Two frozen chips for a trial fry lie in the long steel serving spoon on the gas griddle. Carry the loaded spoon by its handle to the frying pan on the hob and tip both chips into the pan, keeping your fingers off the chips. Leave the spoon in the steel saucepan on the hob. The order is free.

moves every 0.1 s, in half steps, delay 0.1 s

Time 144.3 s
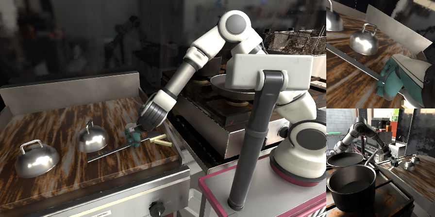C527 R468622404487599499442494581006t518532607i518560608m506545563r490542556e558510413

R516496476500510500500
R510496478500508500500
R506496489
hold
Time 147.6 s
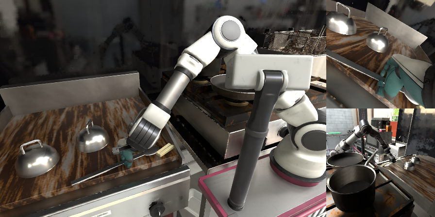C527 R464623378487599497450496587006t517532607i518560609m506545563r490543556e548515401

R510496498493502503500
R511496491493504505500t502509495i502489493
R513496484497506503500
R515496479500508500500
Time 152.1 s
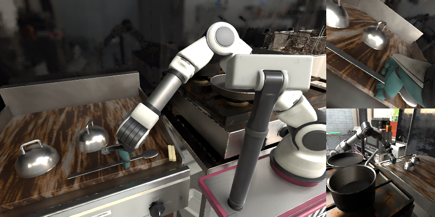C527 R463624380497600498461500592014t517526606i517568608m506544574r490540566e544519400

R502496499500500500500
R501496497
R501498497500500500500
hold
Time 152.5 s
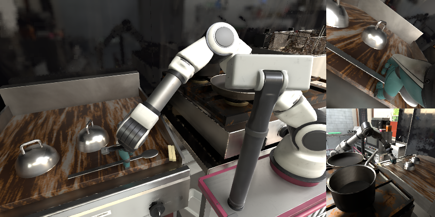C527 R463624380497600498461500592014t517526606i517568608m506544574r490540566e544519400

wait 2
Rt500501500i500499500
Rt500505500i500495500
hold
Ri501495500
Ri501495500
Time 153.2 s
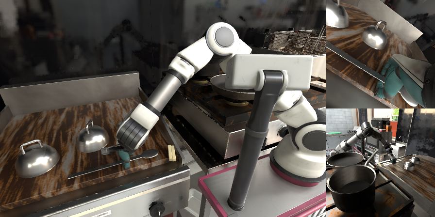C527 R463624380497600499461500592008t517530606i518564608m506544574r490540566e544519400

Rt500501500i501495500
Rt500497500i500499500
Rt500501499i500497498m500500499r500500499
Rt501506497i501494496m500500497r500500497
Rt501509496i502492495
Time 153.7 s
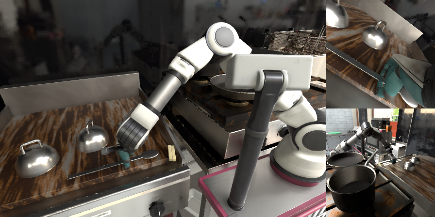C527 R463624380497600499461500592007t517530606i518560607m506544574r490540565e544519400

R502498499m500500497r500500497
Rt501509496i502490495m500500497r500500497
Rm500500497
Rt500509496m500500497r500500497
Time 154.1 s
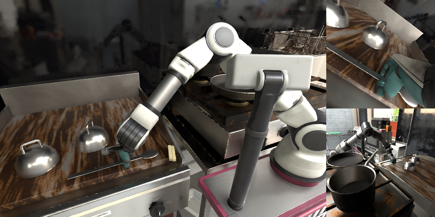C527 R463624380497600499461500592005t518532606i519561607m506544570r490540562e544519400

R502500499m500500497r500501497
hold
Rm500500497r500501498
hold
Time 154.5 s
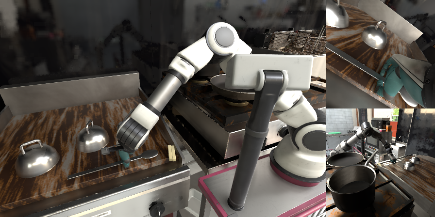C527 R463624380497600499461500592005t518532606i519561607m506544566r490541558e544519400

Rm500500497r500501498
R502498499
R502496499501500502500
R501494497500500504500m500501499r500501499
R502490495499500507500
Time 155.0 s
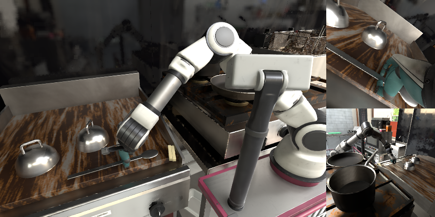C527 R463624380496600499461500592005t518532606i519561608m506544563r490542556e544519400

R505484491498500510500
R511482485498498510500
R515486474497496508500
R520492466498494505500
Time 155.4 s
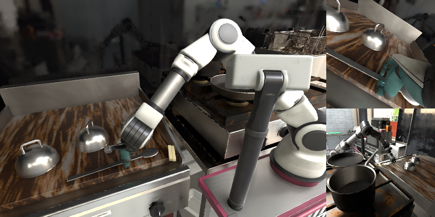C527 R464622378490599497461499592005t518532606i519560608m506545563r490543555e546516399

R522494458497492503500
R523494456498490501500
R524496460497492499500
R522496460496492500500
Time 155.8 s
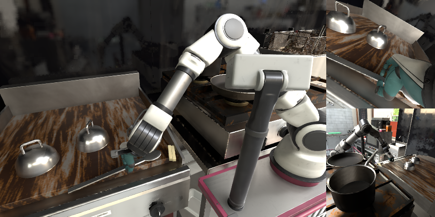C527 R468621370488599495456500590005t518532607i520560608m506545563r490543555e548513397

R522496460496492502500e503496497
R518496464498492501500
R514496472498494501500
R508496484
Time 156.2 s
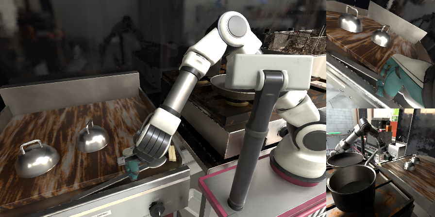C527 R472621361488599492451501587006t520531607i519560607m506545563r490543555e549512395

hold
R503498497t498510493i500491496
hold
hold
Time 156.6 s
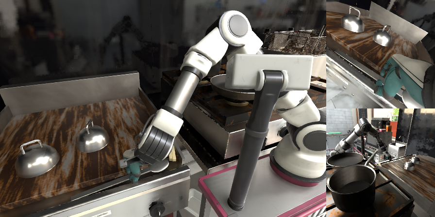C527 R473621360488599491450502587006t520531608i519560607m506545563r490543555e549512395

hold
R498494501500500500500
R493492505501504502500
R489490511501506502500
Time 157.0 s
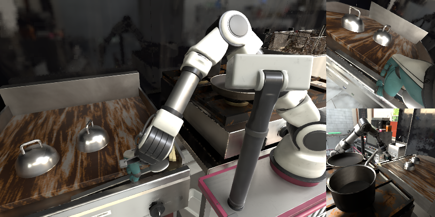C527 R472621360488599491450502587006t519531607i518560607m506545563r490543555e549512395

R488488514502508504500
R485480517500508504500
R484470520500506504500
R486458523500500504500
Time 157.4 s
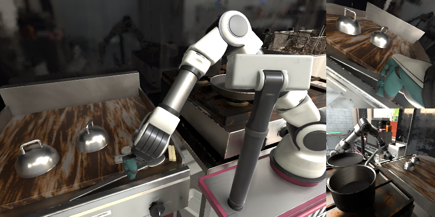C527 R469619363485599492455500589006t518532607i518560608m506545563r490543555e549511395

R488448524500496504500
R486446530498496505500
R485450532
R482458540499502503500
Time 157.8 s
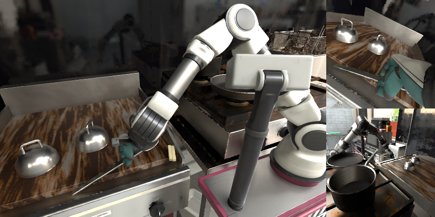C527 R466609369482598491454500589005t518532606i518561608m506545563r490543555e554507397

R479468543500506500500e509498522
R481486543502506499500e498508520
R484504535501506497500i502489494
R490526522503506497500
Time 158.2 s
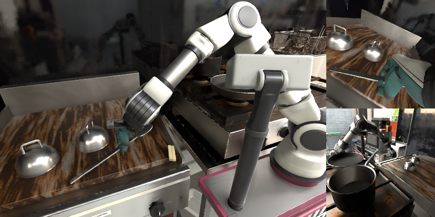C527 R462603378482598491456500590005t517533606i518561609m506545563r490543555e557506401

R493542514504504494500
R496550506504502494500
R499548503504500494500
R501544497504500494500
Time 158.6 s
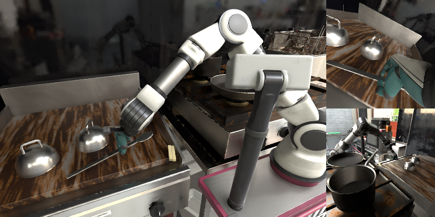C527 R460613382486599494459500591005t517533606i518561609m506545563r490543555e550513402

R501542497504500494500
R500534500502500495500
R501524497502500495500
R502514499e489516505
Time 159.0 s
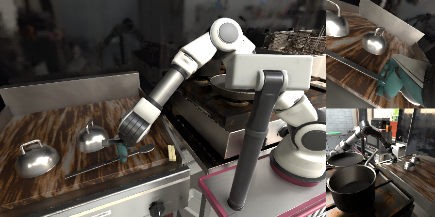C527 R460621382490599496459500591005t517533606i518561609m506545563r490543555e546517401

R502506499t500506497i502491495
R503502501t500502499i501497499
Rt500499500i500501501
Rt500497500i499504501
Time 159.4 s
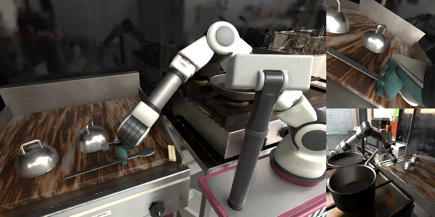C527 R460623382491600497459499591005t518532606i518561608m506545563r490543555e545519402

Rt500495500i499506500
R501498497t499492502i499509499m500499505r500498505
Rt499496500i499505499m500499506r500499505
Rm500500506r500499505
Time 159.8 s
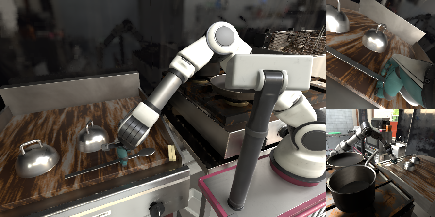C527 R460624382491600497459500591013t518527607i517567608m506544563r490542556e545519402

R501496497501500497500m500500506r500499506
R497496497m500500506
R491496493502500495500r500499504
R489496494504500494500r500500502
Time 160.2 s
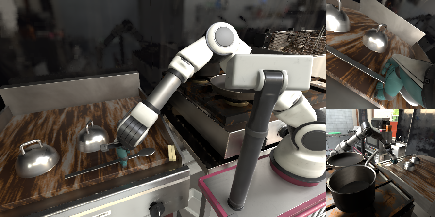C527 R459624381493600497459500591016t517525606i517569608m506544572r490540564e544519401

R490496491504500494500
hold
R499496498
hold
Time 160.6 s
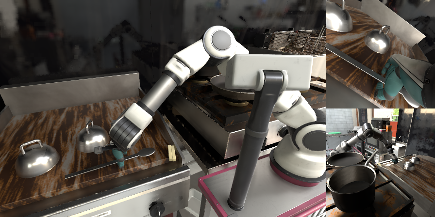C527 R457624380497600499459499591016t517526606i517569608m506544574r490540566e542521399

hold
hold
R504500500
R505500502500498500500
R505502502
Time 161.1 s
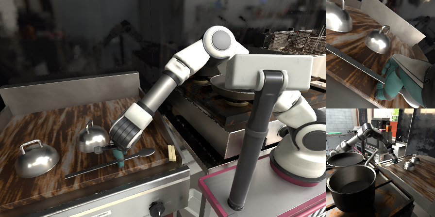C527 R458624381497600499459499591016t517526606i517569608m506544574r490540566e542521400

R503502501
R502504499
R502504499
R502496499
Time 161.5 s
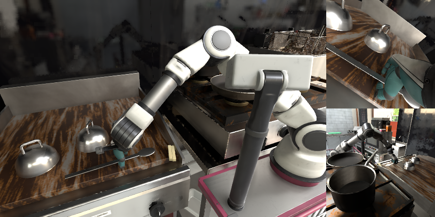C527 R458624381496600499458499591015t517526606i517569607m506544574r490540566e542521400

hold
hold
Ri500499500
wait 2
Rt501505500i501495500
R503498497
Ri501495500
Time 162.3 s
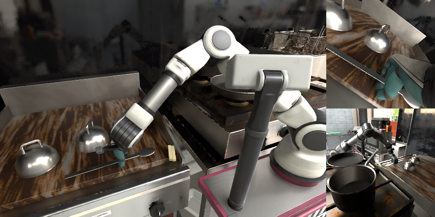C527 R458624381497600499458500591014t517526606i517568608m506544574r490540566e542521400

Ri500495500
Rt500501500i500495500
Rt500502500i500495500
Rt500499500i500499500
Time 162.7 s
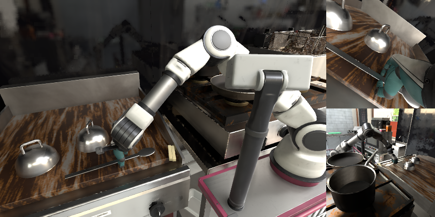C527 R458624381497600499458500591007t518530606i518561608m506544574r490540566e542521400

R502498499t500502498i501497498m500500499r500500499
R502500499t500507497i501493496m500500497r500500497
Rt501510496i502491495
Rm500500497r500500497
Rt501510496i502490495m500500497r500500497
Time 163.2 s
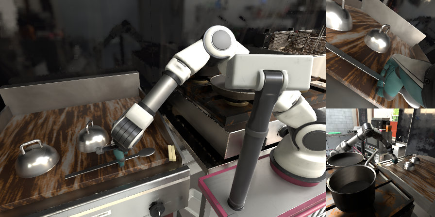C527 R458624381497600499458500591005t518531606i518560608m506544571r490540563e542521400

Rm500500497
Rm500500497r500500497
hold
Rm500500497r500501497
hold
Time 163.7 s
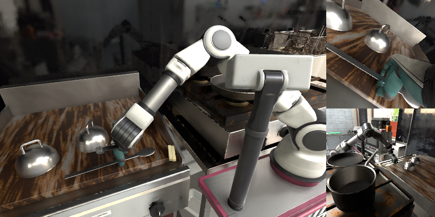C527 R458624381497600499458500591005t518532606i518561608m506544567r490541559e542521400

R502496499
R502494499499500503500m500501497r500501498
R503492497498500505500
R504486494498500510500
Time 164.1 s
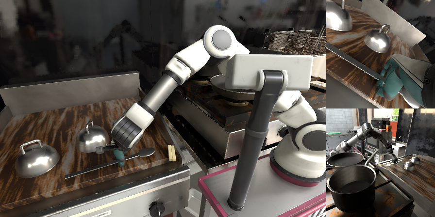C527 R458624381496600498458500591005t518532607i518560608m506544565r490542557e542521400

R507480491498500510500
R512482482497498508500
R519488473496496506500
R522492465497496503500
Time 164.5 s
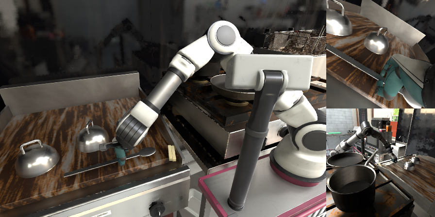C527 R459622378490599496457499590006t518532607i518560608m506545563r490542556e546517399

R525494461498496501500
R525496461498494501500
R527496461498494501500
R525494461498494501500
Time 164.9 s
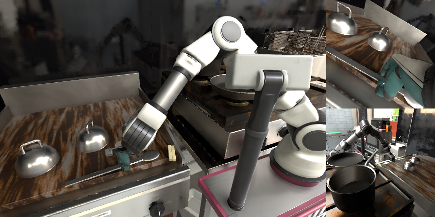C527 R464621370488599494454500589005t518532607i518560608m506545563r490542556e547514396

R525496461498496501500e505494496
R525496461498496501500
R524496464497496499500
R519496473497496499500
